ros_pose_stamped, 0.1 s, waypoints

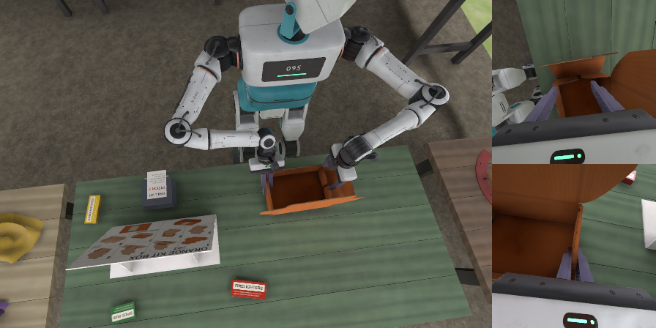R 466 -102 39, 54 2 -84, 4 -100 1, 10. L 451 139 122, 1 0 -100, 100 3 1, 84. Base. Camera 713 -232 1053, -35 5 -94, 11 99 1
right_pose: {position: {x: 0.4660, y: -0.1017, z: 0.0387}, orientation: {x: -0.959, y: -0.022, z: -0.281, w: 0.003}}
right_gripper: {position: 0.0103}
left_pose: {position: {x: 0.4509, y: 0.1387, z: 0.1220}, orientation: {x: 0.697, y: 0.717, z: 0.001, w: 0.003}}
left_gripper: {position: 0.0841}
base: {forward: 0.0000, left: 0.0000, turn_left: 0.000}

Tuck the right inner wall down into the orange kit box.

right_pose: {position: {x: 0.4664, y: -0.1012, z: 0.0396}, orientation: {x: -0.959, y: -0.023, z: -0.282, w: 0.010}}
right_gripper: {position: 0.0061}
left_pose: {position: {x: 0.4512, y: 0.1387, z: 0.1219}, orientation: {x: 0.695, y: 0.719, z: -0.001, w: 0.002}}
